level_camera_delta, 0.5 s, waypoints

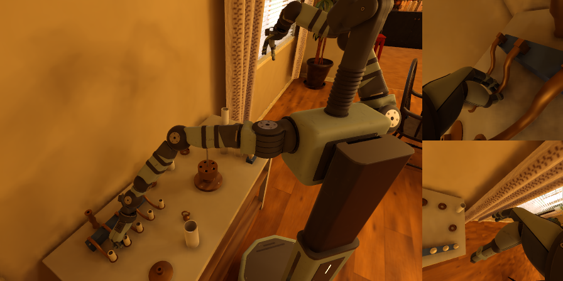R 268 311 1086, 0 100 0, -25 0 97, 81, tips 13 -11 103, 20 89 104, 5 90 105, -9 34 55. L -374 840 462, -3 100 1, 52 1 86, 8, tips 13 -28 104, 20 -49 105, 6 -49 105, -8 -34 54. Base. Camera 1642, -1 60 80, 100 2 0

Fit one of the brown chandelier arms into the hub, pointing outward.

R500500500t500500500i500500500m500500500r500500501 L500486500503500504492t502485495i499508497m499508496r500500497 B500500500
